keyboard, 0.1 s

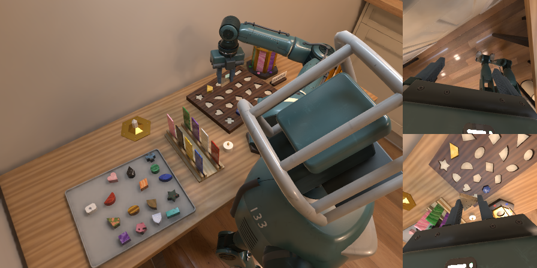R 90 742 850, -1 100 -1, 98 1 22, 35. L -110 690 -56, 0 100 0, 10 0 99, 110. Base. Camera 922, 0 78 62, 100 0 0

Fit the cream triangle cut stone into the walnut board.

R> d21 f5 w18 x35
